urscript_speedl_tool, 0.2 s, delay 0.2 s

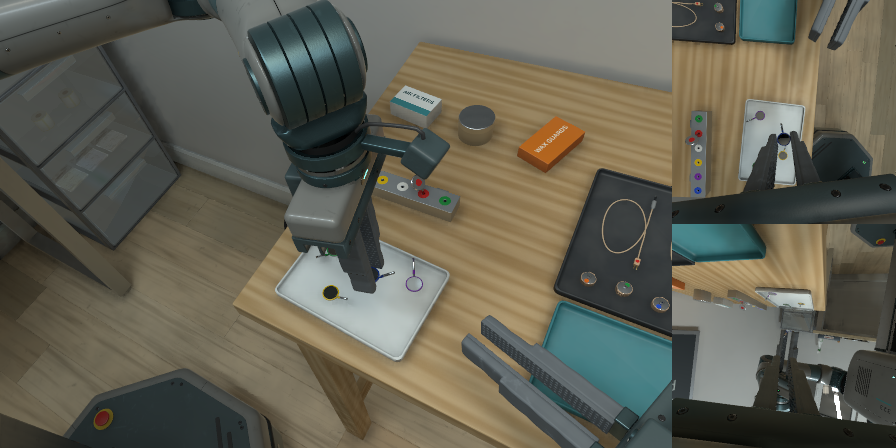R 67 423 164, -64 11 76, -77 0 -64, 14. L -37 468 270, 7 100 -7, -31 -5 -95, 21. Camera 572, -12 81 58, 99 15 0

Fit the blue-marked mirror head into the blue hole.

speedl(in_tool([-0.005, -0.001, 0.268, 0.00, -0.06, -0.03]), a=5) # right
rq_move(228) # right
speedl(in_tool([-0.031, -0.022, -0.009, -0.08, 0.51, 0.88]), a=5) # left
rq_move(218) # left
